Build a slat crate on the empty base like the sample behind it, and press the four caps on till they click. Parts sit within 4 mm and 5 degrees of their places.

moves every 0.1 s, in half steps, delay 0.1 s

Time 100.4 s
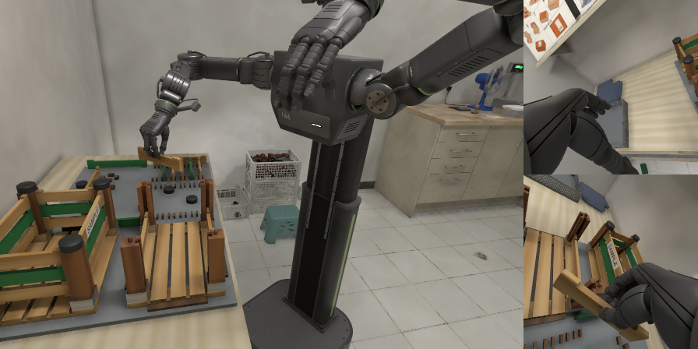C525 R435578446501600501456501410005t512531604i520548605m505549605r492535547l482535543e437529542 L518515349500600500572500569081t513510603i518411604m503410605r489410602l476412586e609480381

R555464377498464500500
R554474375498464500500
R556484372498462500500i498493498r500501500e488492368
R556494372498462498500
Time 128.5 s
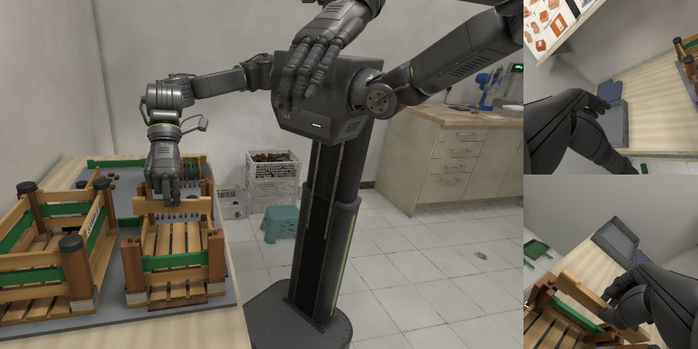C525 R463577379500600501521501402005t512531604i520547605m505548605r492535548l482534543e441541476 L518516348500600500572500569081t513510603i518411604m503410605r489410602l476412586e609479381

R502538489498496500500
hold
hold
R498502502
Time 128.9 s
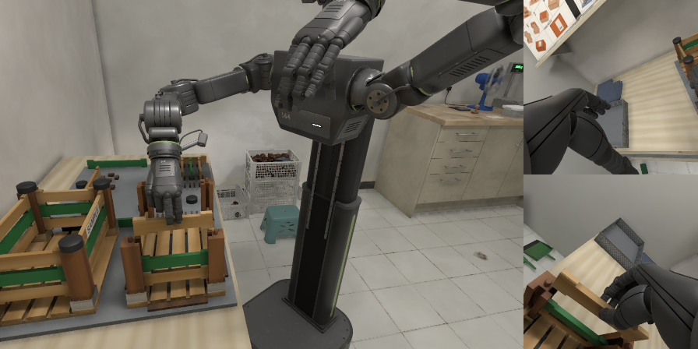C525 R463583376500600500524500403005t512531604i520547605m505548605r492535547l482535543e445544472 L518515349500600500572500569081t513510603i518411604m503410605r489410602l476412586e609479381

hold
hold
R497504507498506498500
R496508509495510497500
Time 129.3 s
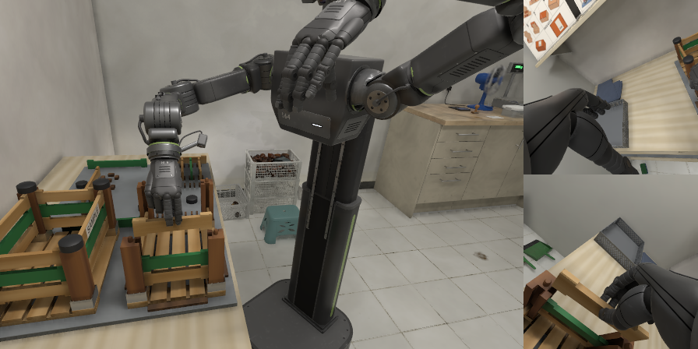C525 R463584376500600500524500403005t512531604i520547605m505548605r492535547l482535543e445545471 L518516348500600500572500569081t513510603i518411604m503410605r489410602l476412586e609479381

R496516509
R499520506
R501520504e502508500
R500520502e502504498
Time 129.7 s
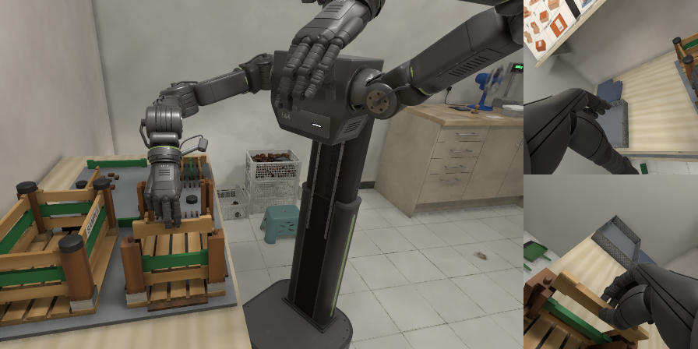C525 R463586376501600498520498402005t512531604i520547605m505548605r492535547l482535543e444547473 L518515349500600500572500569081t513510603i518411604m503410605r489410602l476412586e609479381

R500520502
R500522502
R501516504
hold
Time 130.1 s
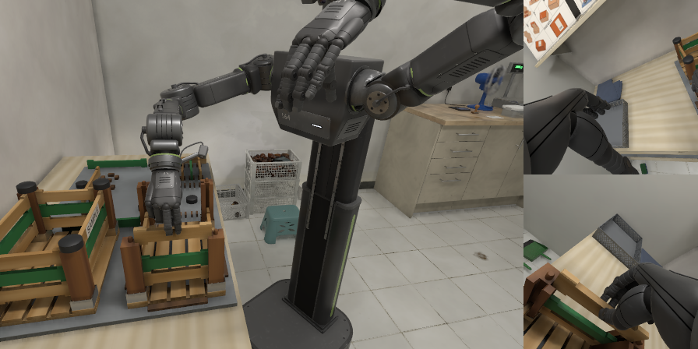C525 R463590376501600498520498402005t512531604i520547605m505548605r492535547l482535543e445548473 L518515349500600500572500569081t513510603i518411604m503410605r489410602l476412586e609480381

hold
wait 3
R499500504
R497498507
hold
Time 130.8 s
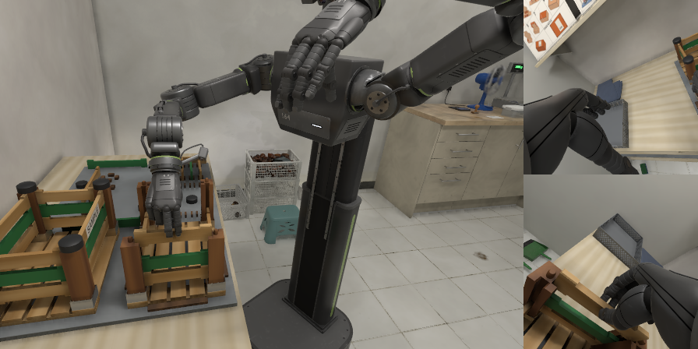C525 R463591376501600498520498402005t512531604i520547605m505548605r492535547l482535543e445548473 L518515349500600500572500569081t513510603i518411604m503410605r489410602l476412586e609480381

hold
R501498504
Rt503511497r499501500
hold
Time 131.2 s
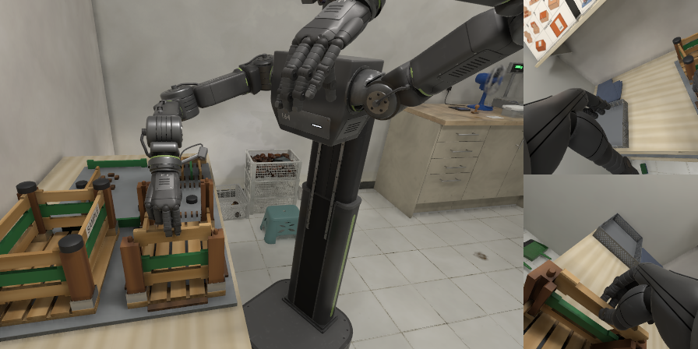C525 R462591377501600498520498402005t512531604i520547605m505548605r492535547l482535543e444548474 L518515349500600500572500569081t513510603i518411604m503410605r489410602l476412586e609480381

hold
R501518504
R501536504
R501542504
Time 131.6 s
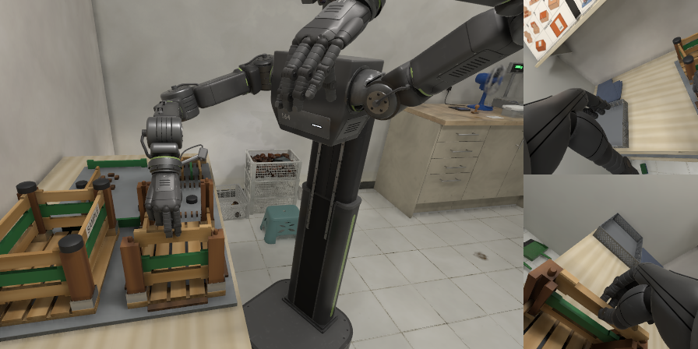C525 R463592377501600498520498402005t513530605i520547605m505548605r491536547l482535543e445548474 L518515349500600500572500569081t513510603i518411604m503410605r489410602l476412586e609480381

R501532504t502509497i499495498m500496498
R501520504t500503499i499498499m500499499
Rt500499500i500501500m500501500
Rt500499500i500501500m500501500
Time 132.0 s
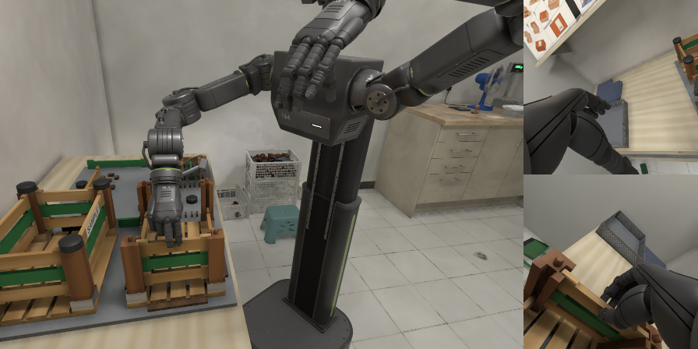C525 R463598377501600498520498402006t513530605i520548605m505548605r491536547l482535543e446552474 L518515349500600500572500569081t513510603i518411604m503410605r489410602l476412586e609480381

Rt500498500i500502500m500502500
Rt500498500i500503500m500503500
Rt500495500i500505500m500505500r500499501l500500501
Rt500496500m500503500r500499504l501498502
